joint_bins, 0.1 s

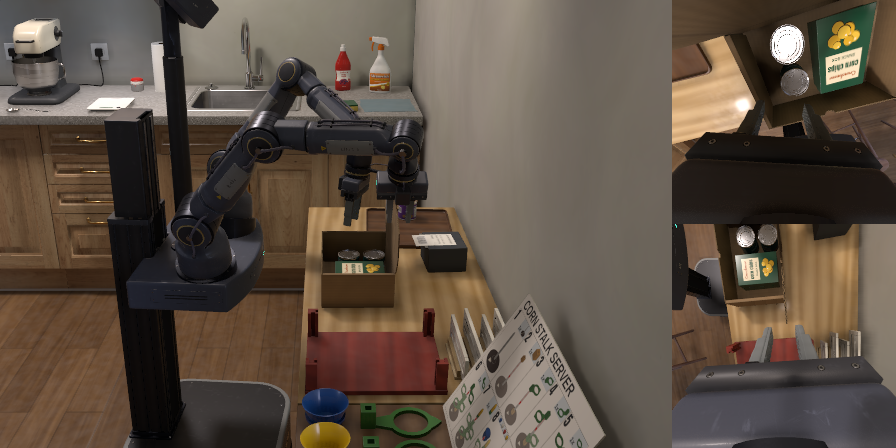R joints 6 36 -5 47 4 99 -103, 559 -290 288, -3 37 -93, 100 8 0, 32. L joints -18 38 16 90 -22 70 28, 435 13 156, -11 -5 -99, -26 -96 8, 55. Torso joints 476. Base. Camera 527 -1899 938, -6 92 -39, 100 7 0

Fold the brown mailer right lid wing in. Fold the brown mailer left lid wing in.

128 128 128 128 128 128 128 74 134 121 132 128 128 130 111 119 128 128 128 128
